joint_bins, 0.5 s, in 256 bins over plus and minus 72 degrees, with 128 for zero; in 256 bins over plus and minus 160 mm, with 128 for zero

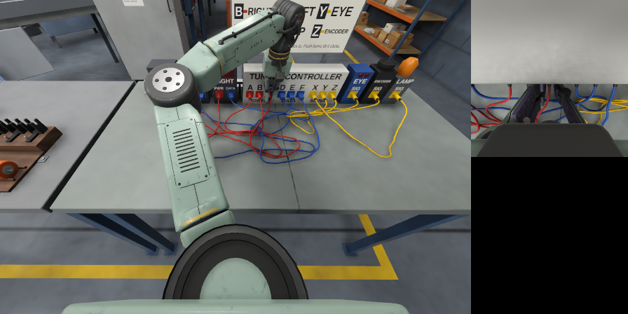R joints -27 106 83 76 -98 -95 -51, 829 -134 61, 15 0 -99, -1 -100 0, 13. Torso joints 566. Base. Head 0 52. Camera 231 0 429, 62 0 -78, 0 -100 0

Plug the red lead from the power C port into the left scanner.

128 128 128 128 128 128 128 59 128 128 128 128 128 128
